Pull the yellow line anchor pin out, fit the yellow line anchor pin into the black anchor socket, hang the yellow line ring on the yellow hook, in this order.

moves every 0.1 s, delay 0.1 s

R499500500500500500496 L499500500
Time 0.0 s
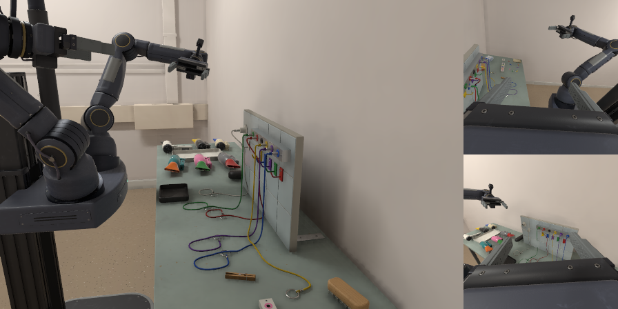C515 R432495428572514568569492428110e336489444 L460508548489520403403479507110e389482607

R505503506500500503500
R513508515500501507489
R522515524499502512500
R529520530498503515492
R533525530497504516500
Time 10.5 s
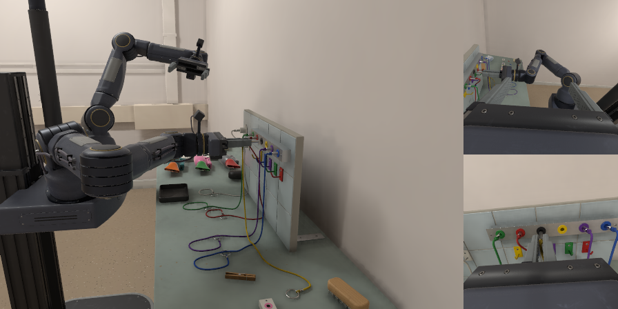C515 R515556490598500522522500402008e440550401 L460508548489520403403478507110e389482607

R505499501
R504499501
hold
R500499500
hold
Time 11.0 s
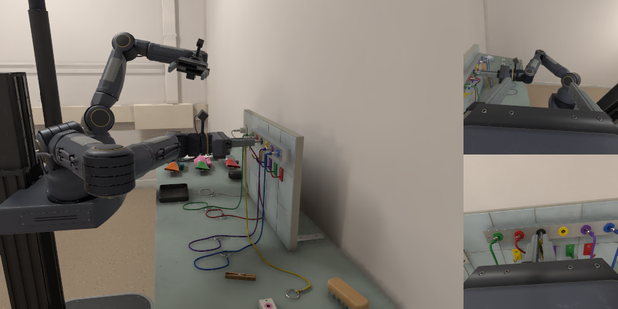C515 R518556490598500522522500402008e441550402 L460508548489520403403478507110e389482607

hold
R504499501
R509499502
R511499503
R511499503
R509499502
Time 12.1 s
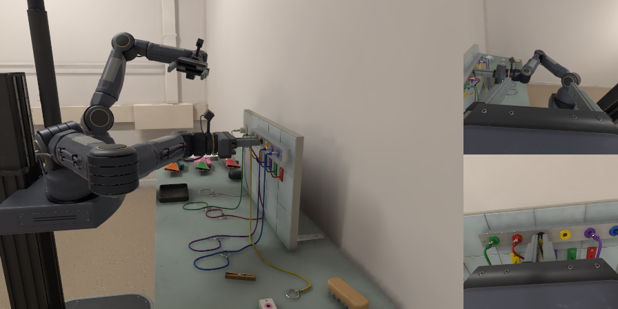C515 R522556491598500522522500402008e442550404 L459507548489521403403479507110e389482607

R497499500
R497499500
hold
hold
hold
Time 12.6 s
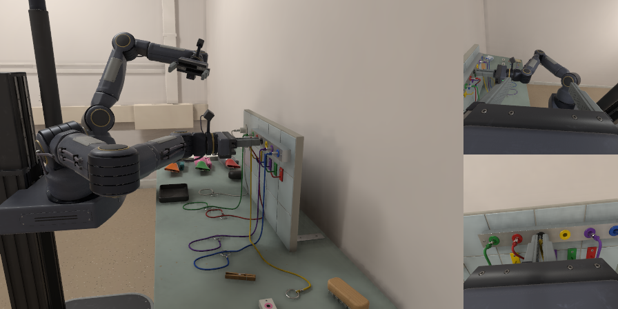C515 R522556491598500522522500402008e442550404 L460508548489520403403478507110e389482607

hold
hold
hold
R497499500500500500518
hold
hold
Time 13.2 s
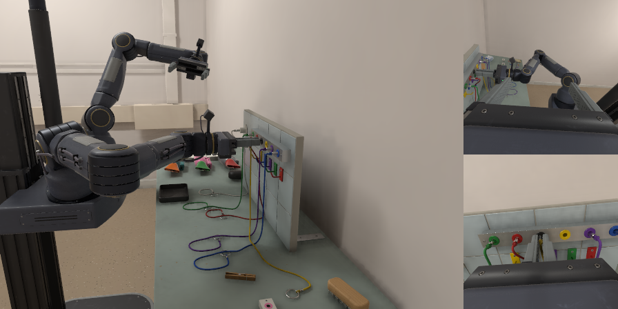C515 R522556491598500522522500402008e442550404 L460508548489520403403478507110e389482607

hold
hold
hold
hold
R491499498
R477499495
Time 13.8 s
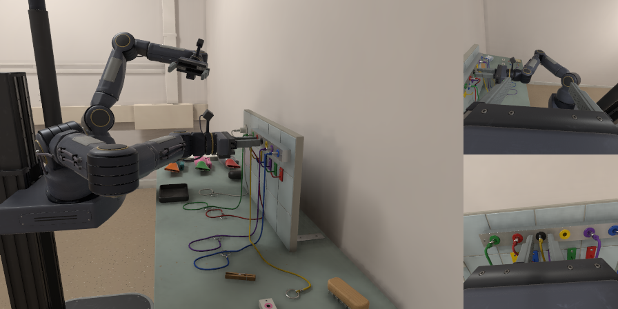C515 R521556491598500522522500402026e442550403 L460508548489520403403478507110e389482607

R467498488499499500500
R463497481497497500500
R470495471494493500500
R482493462490488500500
R493493462488487499500
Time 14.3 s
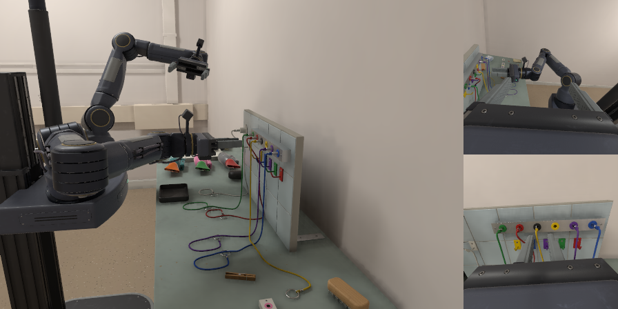C515 R506555482596502527527496404026e426545392 L460508548489520403403478507110e389482607

R498495467486488497500
R500498473485488496500
R502500477484489495500
R503502480484490495500
R504503482484491495500
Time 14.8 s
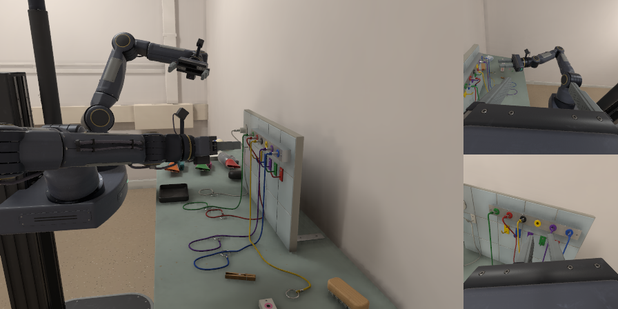C515 R505553465588508547547469417026e397536384 L460508548489520403403478507110e389482607

R505505484484491494500
R506506487484491494500
R507508488484492494500
R508508488484492494500
R507509489484492494500
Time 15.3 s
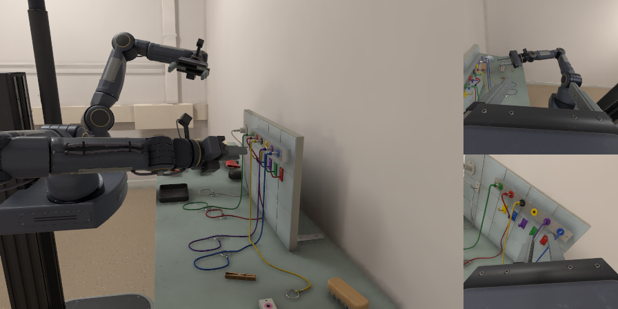C515 R508557456580515557554441440026e394539383 L460508548489521403403478507110e389482607

R507511490483492494497
R508512490483493495500e508506500
R509513490483493495500
R509513490483493495500
R509514490483493495500
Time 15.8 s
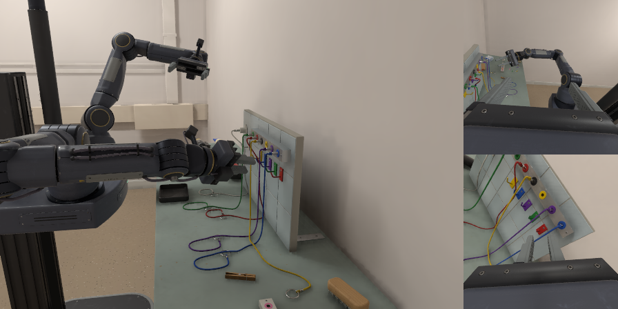C515 R513563450573526562554421470023e398544383 L460508548489521403403479507110e389482607

R509515490483493495500
R509515489483493496500
R509516488483493496500
R510516488483493497500
R510517488482493497500
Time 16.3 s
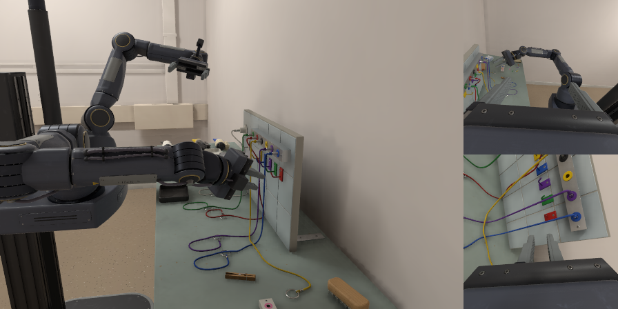C515 R519572444568541561548412505023e404545384 L460508548489521403403478507110e389482607

R510517488482492497500
R510517487483492497500
R511517486482493497500e515501505
R510516485482493498500
R510517485483493499500
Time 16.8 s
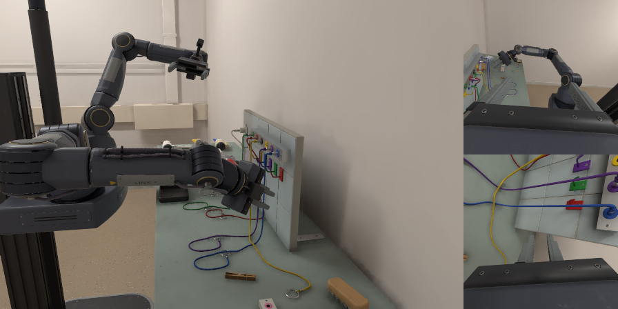C515 R525582437562557555540418540023e413544387 L460508548489521403403478507110e389482607

R510516484483493499500
R510516484482492499500
R510516484482492500500
R510516484482493500500
R510515483482493500500
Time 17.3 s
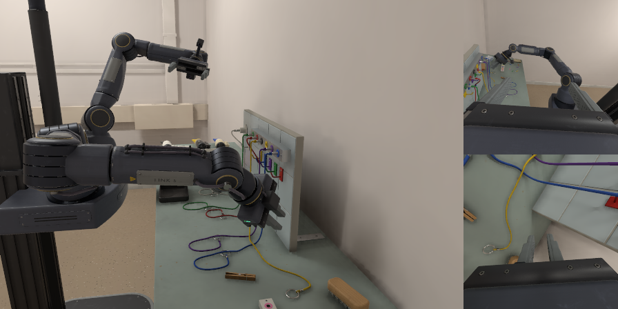C515 R531592428555572542531436570023e422542391 L460508548489521403403479507110e389482607

R509514482483492501500
R509513481483492502500e519500511
R508512481483493503500e520499512
R507511481483493504500e519498513
R507510481483493504500e520498514
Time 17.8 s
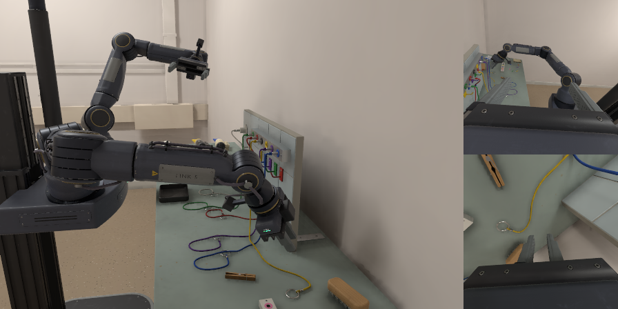C515 R537600417548585524520464591023e431541396 L460508548489521403403478507110e389482607

R507510481483493504500e519500514
R507510481483493504500e520501515
R506509484485494503500e516501513
R505505488489495502500e512502510
R502502493493497502500e508502507
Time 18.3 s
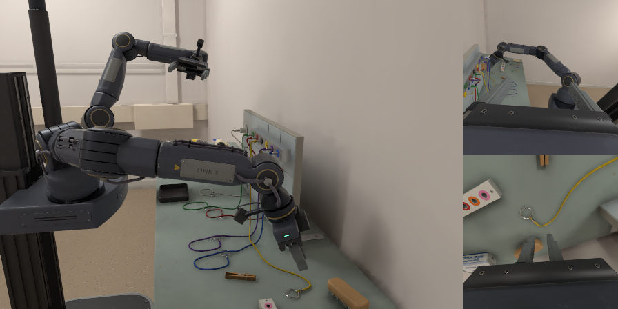C515 R541607407539592502508494599023e441541403 L460508548489521403403478507110e389482607

R500500498
hold
hold
R499500501
R499503501500496499500
R499507501500491500500
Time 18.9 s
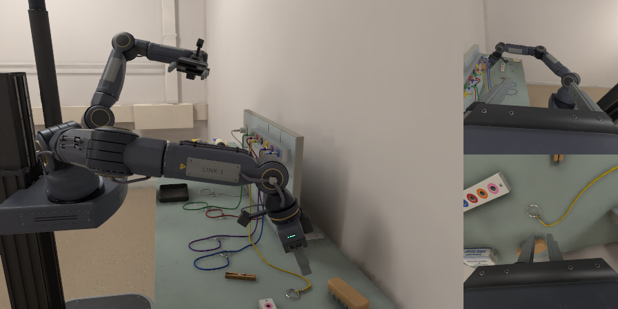C515 R542608405537593498506500600023e443542405 L460508548489521403403478507110e389482607

R499510500500487500500
R500511501500484500500
R499512501500483500500
R499512501500484500500
R499515501500489500500
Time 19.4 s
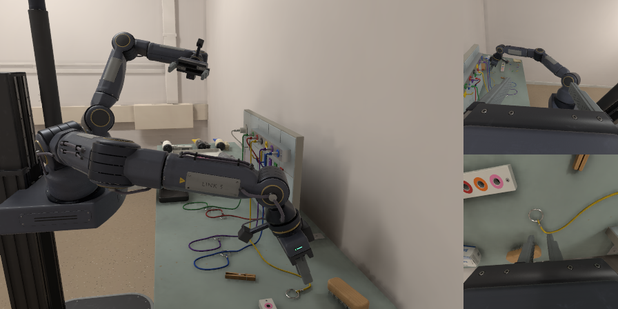C515 R542613405536593507481500598023e443548405 L460508548489521403403478507110e389482607

R499515501500494499500
R499514501500497499500
R499510500500499500500
R499505501
R499502500500500500477
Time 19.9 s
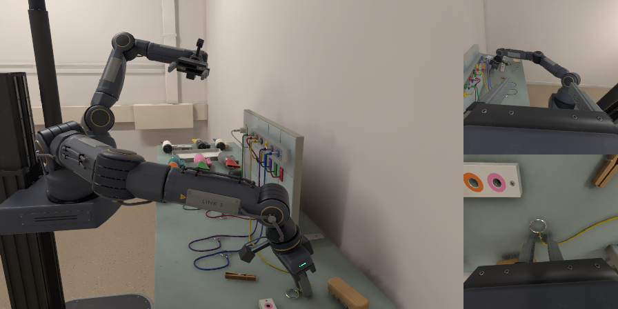C515 R542621405536593512469500595022e444553405 L460507548489521403403479507110e389482607

hold
hold
hold
hold
hold
hold
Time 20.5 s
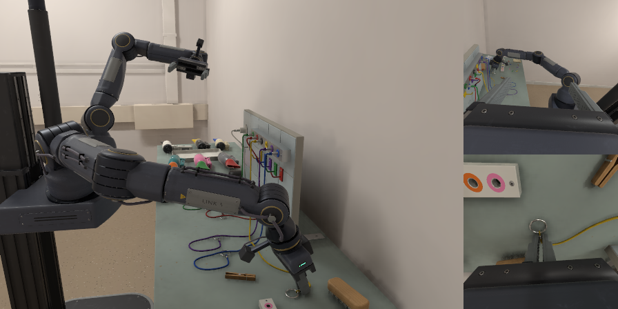C515 R542621405536593511469500595004e444553405 L460508548489520403403479507110e389482607

hold
hold
hold
R498489500
R496475500499499500500e496488496
R490466505496495499500e490479491
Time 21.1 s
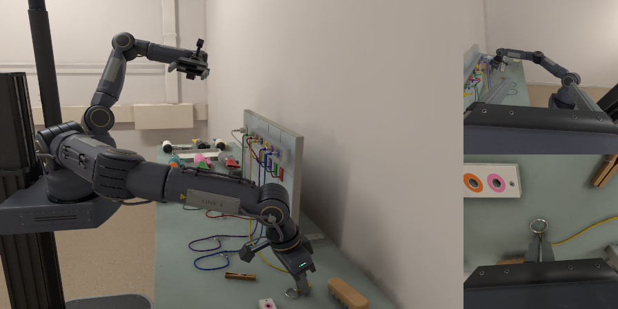C515 R542620405535593512469500595004e444552405 L460508548489521403403478507110e389482607

R484466511492491498500e484473488
R480470515490488498500
R479477517489486498500
R480479517489486498500
R480480517489486498500
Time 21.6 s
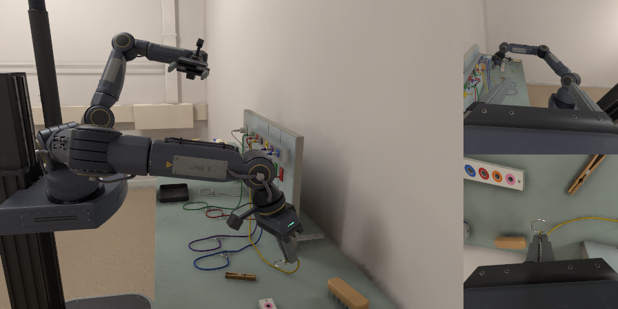C515 R533603412537593503451517585004e433535399 L460507548489520403403478507110e389482607

R480481518488485498500
R481481518488485498500e488479499
R482481519489485498500
R482482519489485498500
R483482520489485498500
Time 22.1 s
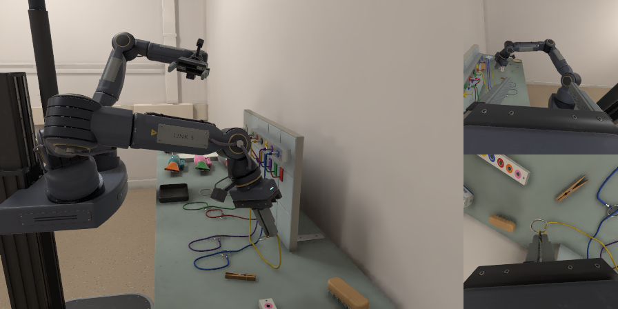C515 R523593422542591494431536562004e426522399 L460508548489521403403478507110e389482607

R484482520489485497500
R484483521489485497500
R484485521489485498500e492484505
R485485521489485498500e493486505
R486486521489485498500e494485506
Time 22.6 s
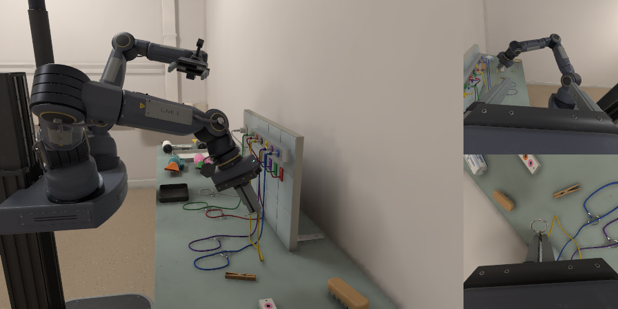C515 R516585432548587488420549535004e422513401 L460508548489520403403478507110e389482607

R486486522489485497500e495485507
R487487522490485497500
R487488522490484498500
R489489523490485498500
R489489524489485498500
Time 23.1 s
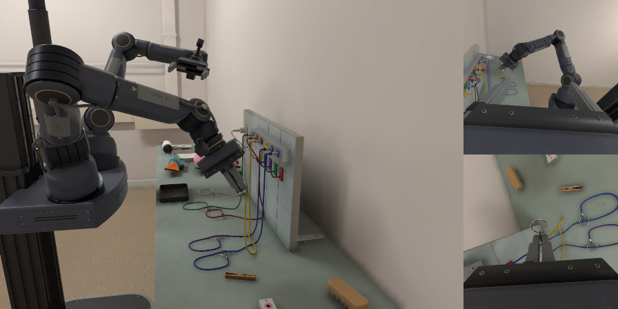C515 R509578444556582486417556499004e418505405 L460508548489520403403479507110e389482607

R489490523489485498500
R490491523490484498500e500494506
R491492523490484498500e502496505
R491493523490485498500e504496506
R492493524490485498500
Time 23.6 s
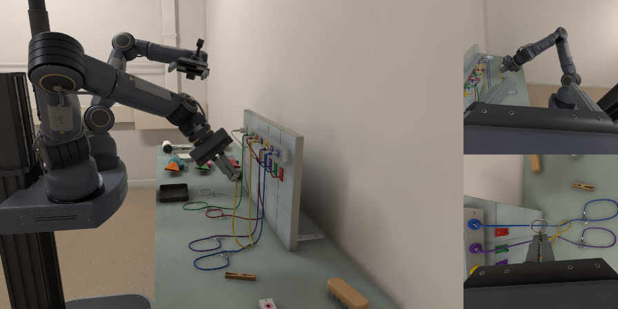C515 R504573457563577487425555464004e418500409 L460508548489520403403478507110e389482607

R493494524490484498500
R494495524490484498500
R495495524490484498500
R496496524490484498500
R496498523490485498500e512503506
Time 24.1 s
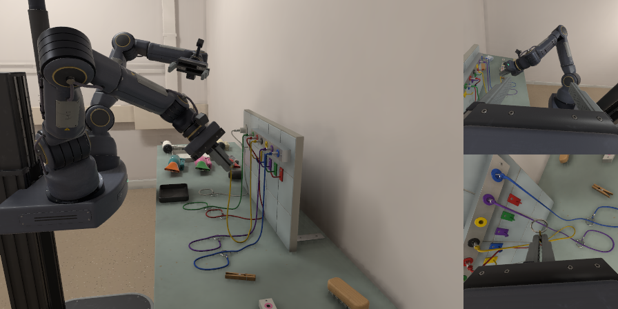C515 R500570470569572493443548433004e421497414 L460508548489520403403478507110e389482607

R497499524490485498500e514505506
R498499524490484498500e514504507
R499499523490484498500e513503508
R501500523490484498500e514504508
R502501523490484498500e515506509
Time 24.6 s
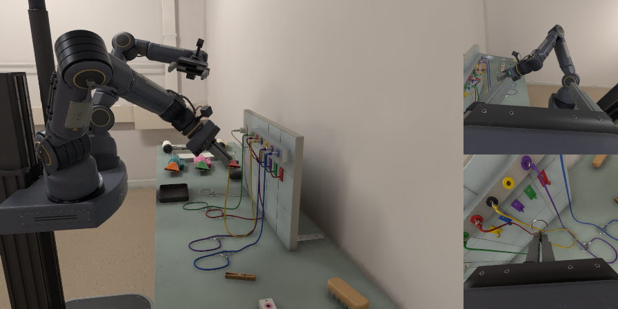C515 R500570483572569500467534412004e428498418 L460507548489520403403479507110e389482607

R503502523490484498500
R504503523490484498500
R505503523490485498500
R506504523491485498500
R507504522491485498500
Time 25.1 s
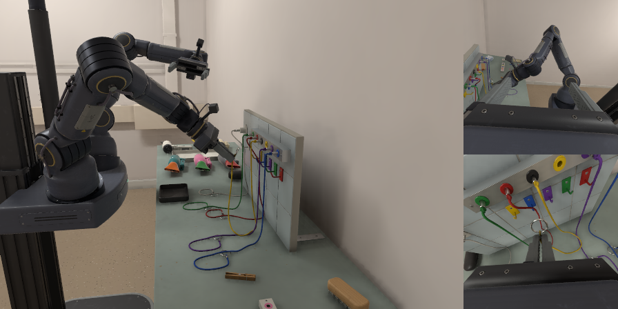C515 R502572496573567508497516401004e436501423 L460508548489520403403479507110e389482607

R508504520491485498500e514509508
R506504516493488498500e512509506
R504502511495492498500
R501500506497496499500
hold
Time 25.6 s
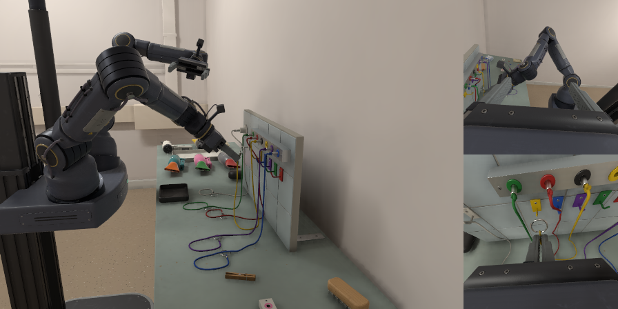C515 R506574506573567516521501402004e443505427 L460508548489520403403478507110e389482607

hold
hold
hold
hold
R506504501
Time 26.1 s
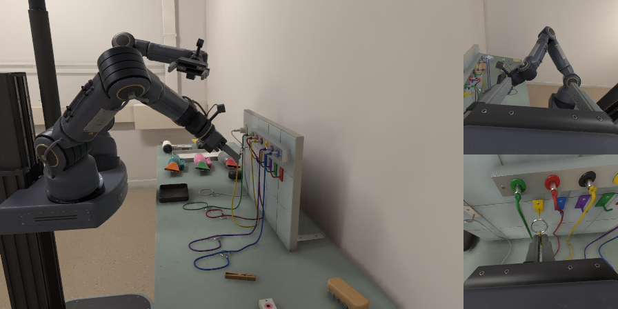C515 R507574506573567516522500402004e443505428 L460508548489520403403479507110e389482607

R513508502
R515509503
R514508503
R512507503501500500500
R509506502
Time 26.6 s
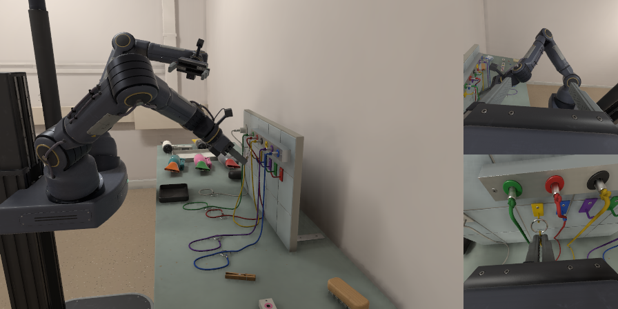C515 R513578507573567516521500402004e447509429 L460508548489520403403478507110e389482607

R507505501
R506505501e506509500
R504506501e507510501
R502507501
hold
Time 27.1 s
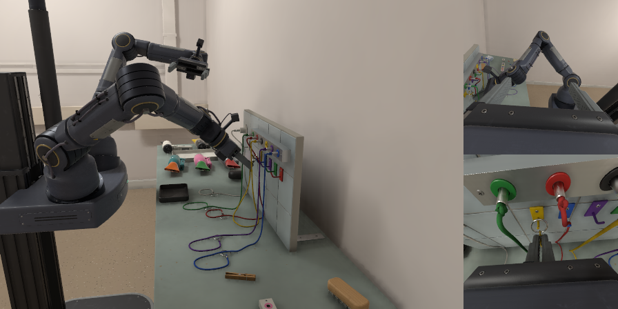C515 R517582508572567516521501402004e451513430 L460508548489520403403479507110e389482607

R499501500
hold
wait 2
R499499500500500500516
hold
hold
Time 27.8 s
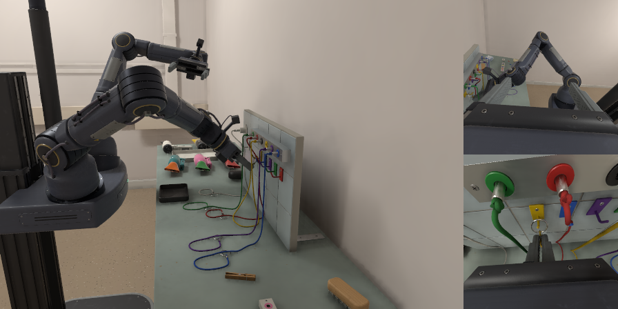C515 R518583509572567516521501402004e452514430 L460508548489520403403478507110e389482607

hold
hold
hold
R495499498
R487499496
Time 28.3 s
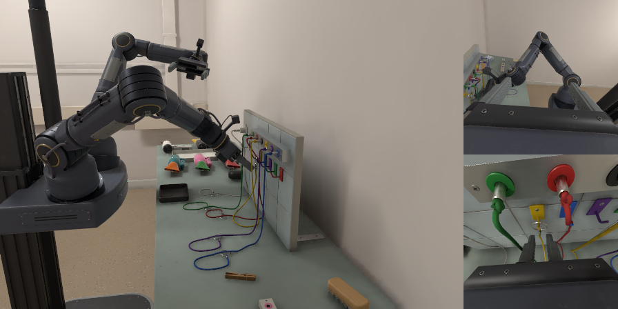C515 R518583509572567516521501402020e452514430 L460508548489520403403478507110e389482607

R479498495500500499503
R473497494
R469496493500500497514e490494492
R466495493501500495500e491496490
R469495493502500494506
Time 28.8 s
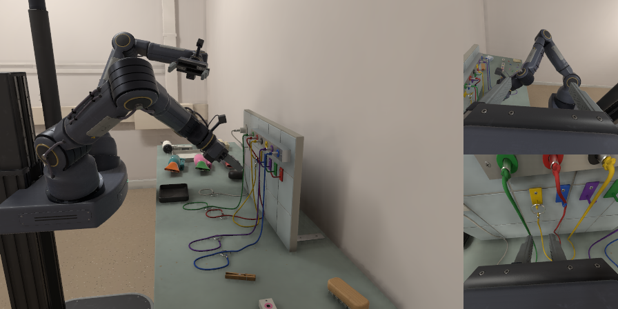C515 R506582506574565516522500402034e447510427 L460508549489520403403478507110e389482607

R476495494501501495500
R485498496501501497500
R492499499
R498499500500500499500
R499499500
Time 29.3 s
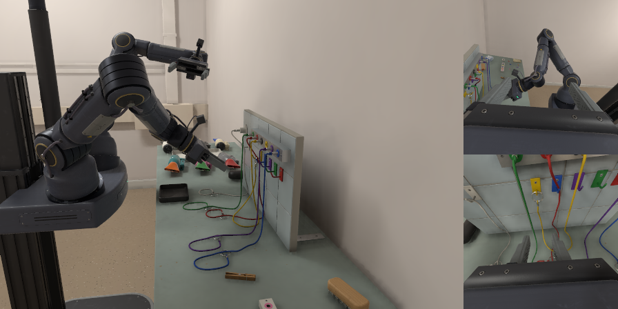C515 R495580504579559517521501402040e444508425 L460508548489520403403478507110e389482607

hold
hold
hold
hold
hold
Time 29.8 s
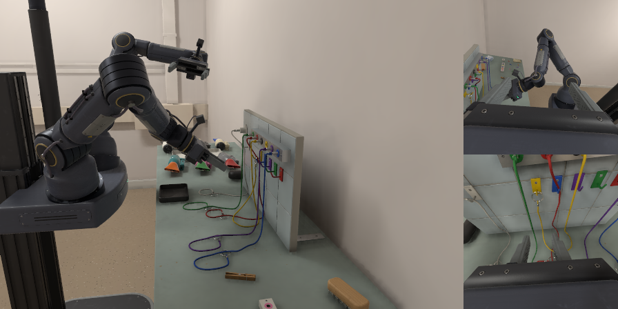C515 R495580503579559517521500402040e444508425 L460508548489520403403478507110e389482607

hold
hold
hold
hold
hold
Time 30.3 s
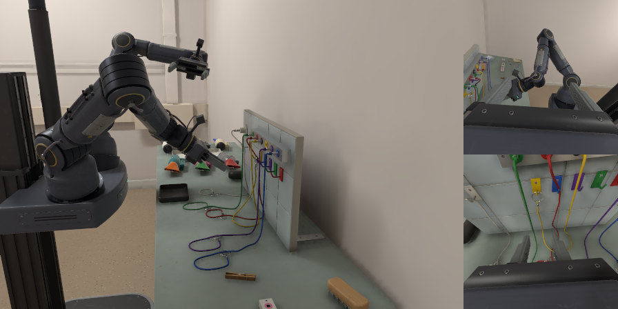C515 R495580504579559517521500402040e444508425 L460508548489520403403479507110e389482607

hold
hold
hold
hold
hold
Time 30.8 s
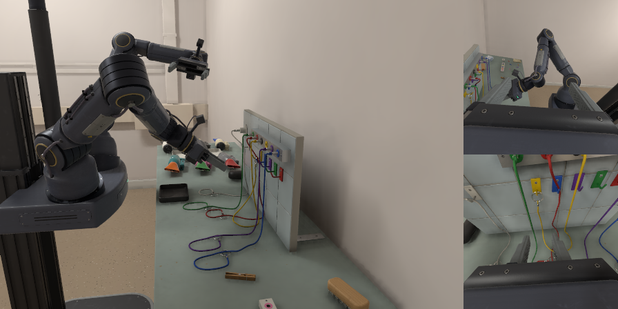C515 R495580504579559517521500402040e444508425 L460508548489520403403479507110e389482607

done
